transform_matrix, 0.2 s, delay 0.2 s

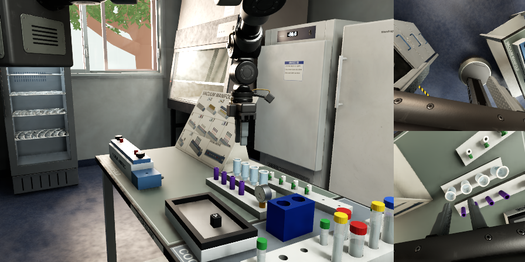R 441 -532 144, 0 0 -100, -86 -51 0, 32. L 503 384 452, 0 0 -100, 0 -100 0, 110. Base. Camera -502 -669 362, 94 28 -20, 29 -96 0
right matrix: 0.511 -0.860 -0.003 0.441 -0.860 -0.511 0.002 -0.532 -0.003 0.002 -1.000 0.144; gripper: 0.032
left matrix: 1.000 0.000 0.000 0.503 0.000 -1.000 0.000 0.384 0.000 0.000 -1.000 0.452; gripper: 0.110
base: 0.000 0.000 0.000

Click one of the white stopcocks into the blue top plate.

right matrix: 0.743 -0.669 -0.002 0.447 -0.669 -0.743 -0.004 -0.617 0.001 0.004 -1.000 0.119; gripper: 0.029
left matrix: 1.000 0.001 -0.001 0.503 0.001 -1.000 0.000 0.384 -0.001 0.000 -1.000 0.452
